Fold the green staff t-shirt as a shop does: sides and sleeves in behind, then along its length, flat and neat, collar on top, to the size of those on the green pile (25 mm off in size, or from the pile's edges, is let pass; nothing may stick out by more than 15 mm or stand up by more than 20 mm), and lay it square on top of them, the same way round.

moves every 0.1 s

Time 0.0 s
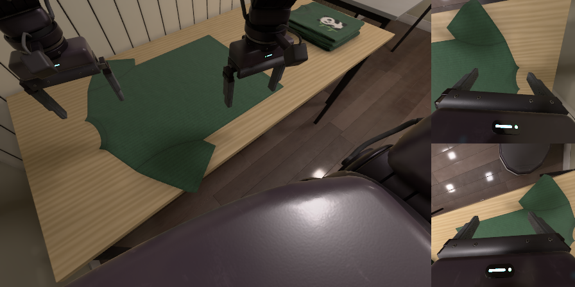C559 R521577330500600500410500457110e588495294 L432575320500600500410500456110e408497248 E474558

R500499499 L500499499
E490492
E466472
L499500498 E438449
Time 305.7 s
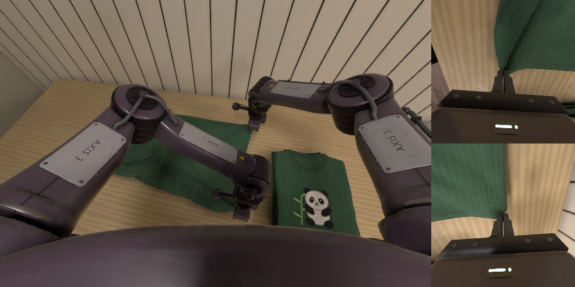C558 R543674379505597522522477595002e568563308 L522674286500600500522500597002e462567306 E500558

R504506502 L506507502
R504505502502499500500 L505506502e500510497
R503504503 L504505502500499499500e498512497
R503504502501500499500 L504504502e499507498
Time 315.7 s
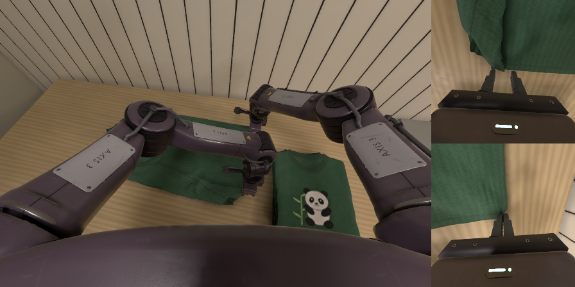C558 R546681382506596526521474594002e565569307 L530678307500600499521501598037e466574302 E500558

L499493499
L499491499500500500504
L499490498
L499489498500500500503
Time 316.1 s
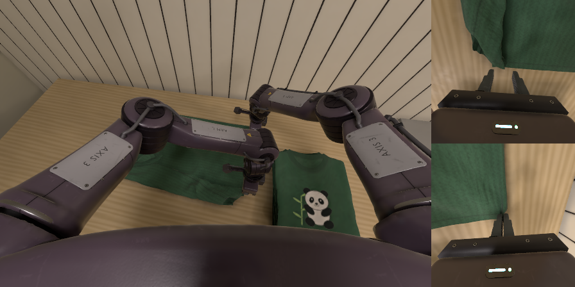C558 R546681382506596526521474594002e565569307 L531674307500600499521501598044e465572303 E500558

L498489498
L498490498
L498490497
L497490496
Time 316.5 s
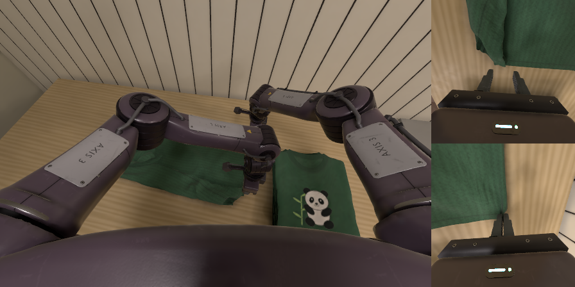C558 R546681382506596526521474594002e565569307 L530670306500600499521501598044e464570304 E500558

L495489494
L494488493
L492488492
L491488490
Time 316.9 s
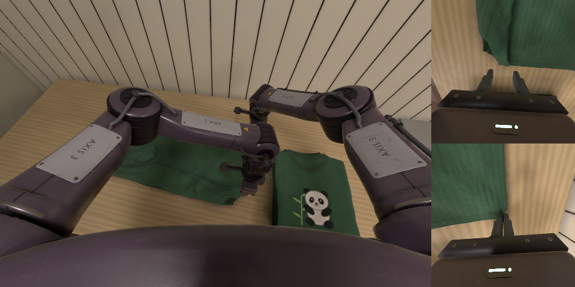C558 R546681382506596526521474594002e565569307 L527665303500600499521501598044e461568306 E500558

L490488488
L489488488
L489488488
L489489488e491489504
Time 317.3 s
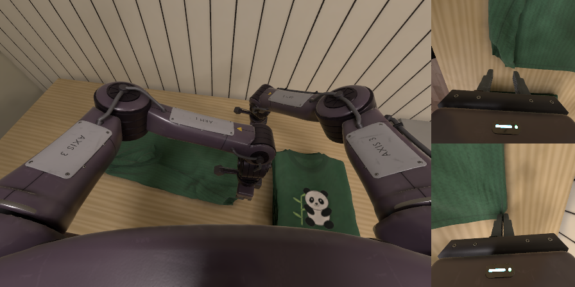C558 R546681382506596526521474594002e565568307 L523660298500600499521501598044e456566307 E500558

L489490488e493487504
L489490488e493485504
L490490489500500500500e496485503
L491491490e496489502
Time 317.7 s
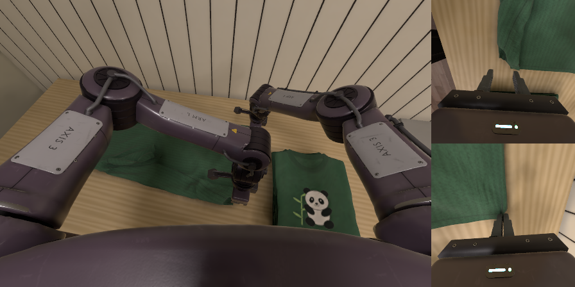C558 R546681382506596526521474594002e565568307 L519656294500600500521500598044e454559309 E500558

L492493491e493493502
L493495493500500500503
L495496495
L497497496
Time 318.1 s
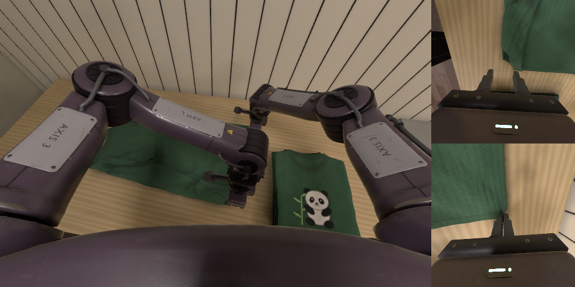C558 R546681382506596526521474594002e565568307 L517654291500600500521500598044e452557309 E500558

L498498497
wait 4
R500499498500500500510
R500499499500500500516
R500498500
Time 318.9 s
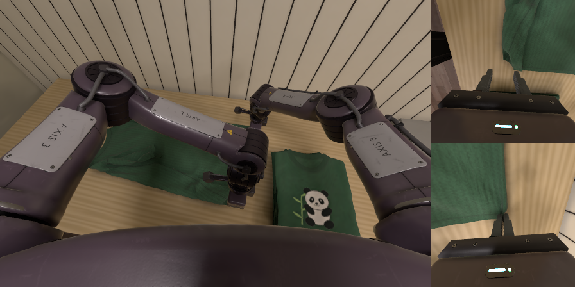C558 R546681382506597526521474594002e565568307 L516653291500600500521500598047e451557309 E500558

R499498501500499500523
R499498501
R500498501500500500508
R500498502
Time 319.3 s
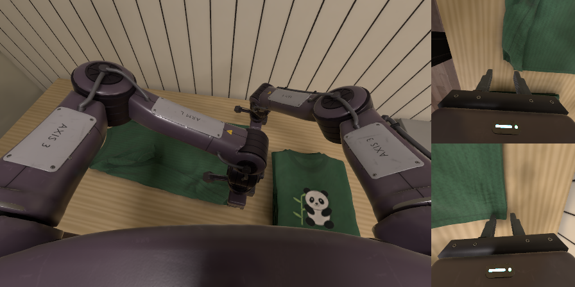C558 R547680383506597525520474594032e564569307 L516653291500600500521500598047e451557309 E500558

R499498501500500500504
R500498501
R501497501500500500503
R501496501
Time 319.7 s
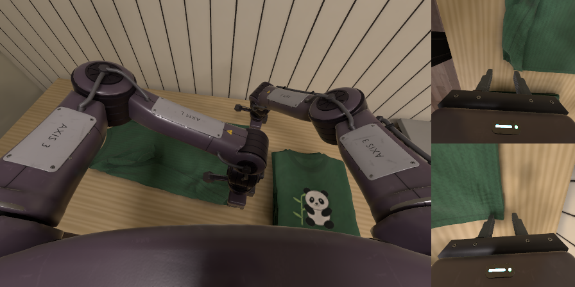C558 R547680385505597525520474594039e562570307 L516653291500600500521500598047e451557309 E500558

R501495501501500500504
R500495501
R501494501501500500503
R501493500
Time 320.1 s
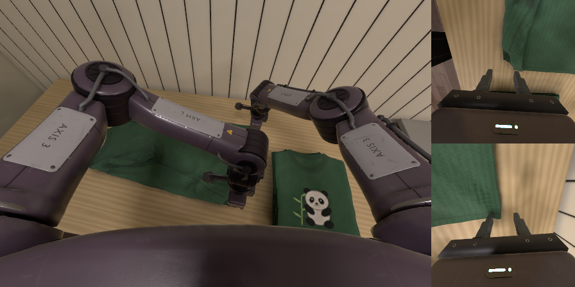C558 R547678386505596526520473594046e562569307 L516653291500600500521500598047e451557309 E500558

R501493499501500500500
R502491497
R502488495500501500500
R502483494499502501500
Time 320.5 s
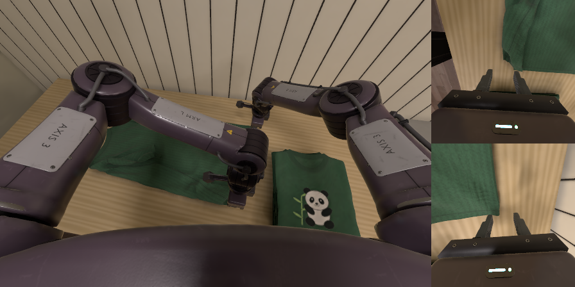C558 R548675386505596527521473594046e566565308 L516653291500600500521500598047e451557309 E500558

R502481492498503501500
R503481491498503501500
R503482491499503501500e512494500
R503486493e509496499
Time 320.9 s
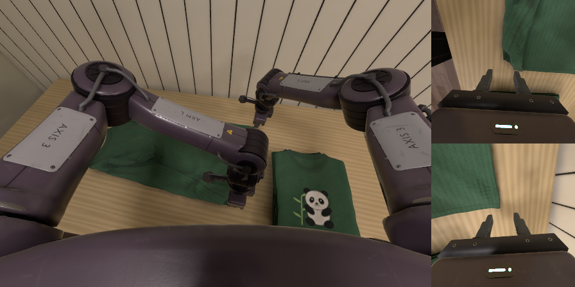C558 R549667383505597525526475593046e573560308 L516654291500600500521500598047e451557309 E500558

R502491495499501500500
R500495497499501500500
R499497498
hold
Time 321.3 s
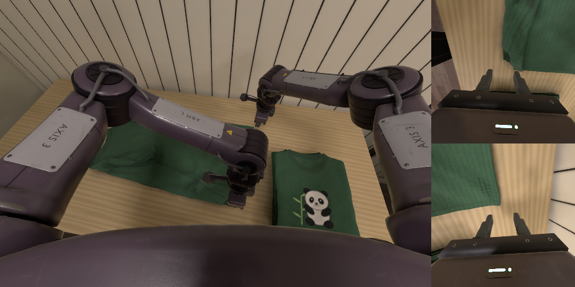C558 R550665382505597524527476593046e574558307 L516654291500600500521500598047e451557309 E500558

hold
R501498496500501500503 L498499499
R503496493500502501504 L496499500
R505493488499503501500 L494499501500501500500
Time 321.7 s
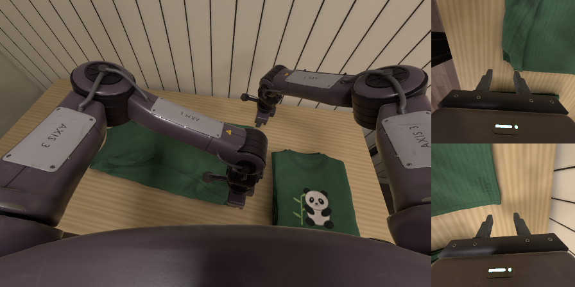C558 R551664381504597523528476593046e576557307 L516654291500600500521500598047e451557309 E500558

R508490484498504501506 L491498501500502500500
R510487480498505501500 L489498502500502500500
R513487476497506502500 L487497503500502500500
R514486474497507502500 L485497503500503500500
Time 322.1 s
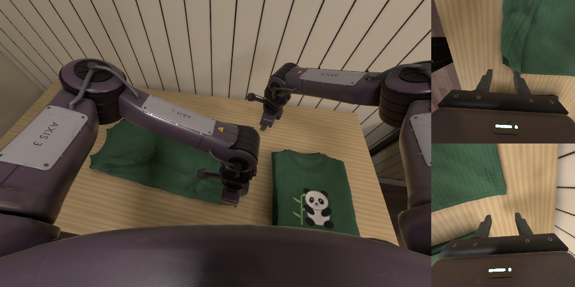C558 R555660373504598520536480591052e586553304 L512653292500600499524501597047e446556310 E500558

R515486472497508502504 L483497504501504500500
R515485470497508502500 L481497505501504499500
R516486468497508502500 L479496505500504500500
R515488468497509502500 L478496505500504500500
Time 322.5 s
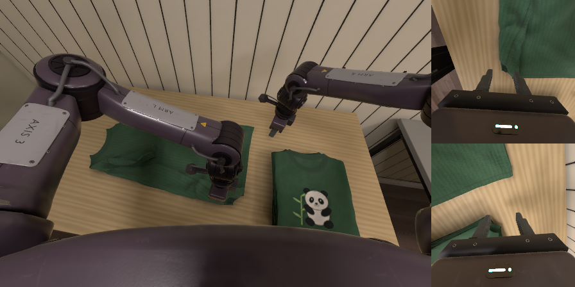C558 R563654360503599515547485587056e599549297 L504652295500600500530500595047e438554310 E500558

R514490468497509502504 L478496506500504500500
R513491470497509501500 L476496507500504500500
R512494471497509501504 L476496506500505500500
R510497470497509502500 L475496506500505500500
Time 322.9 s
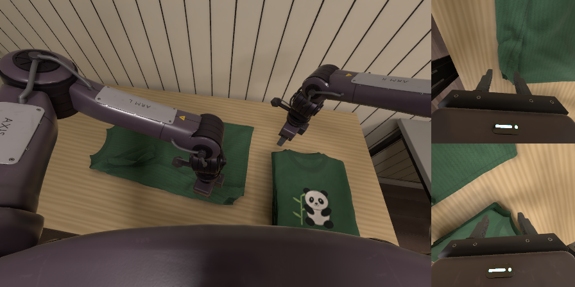C558 R569650347502599511559490580064e609547288 L494650298500600500537500593047e427551309 E500558

R510498470498509501504 L475496507500505500500e478490495
R510498469498509501500 L476496506500505500500
R509498468498510501504 L476496506500505500500
R509498466498510501500 L476496506500505500500
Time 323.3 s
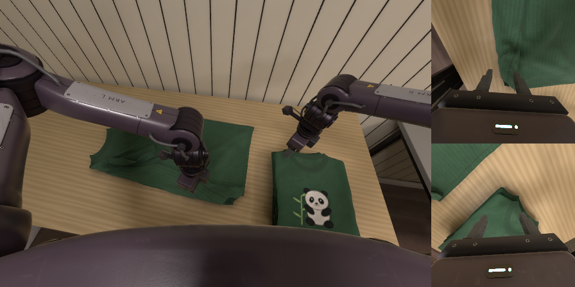C558 R573650334502600508571493570072e617548279 L483649302500600500544500590047e417547306 E500558

R509498465498511501504e513498479 L476496506500505500500
R509498464498511501500 L477496506500504500500
R509499464498511501504 L478496506500504500500
R509499463498512501500 L479497506500504500500
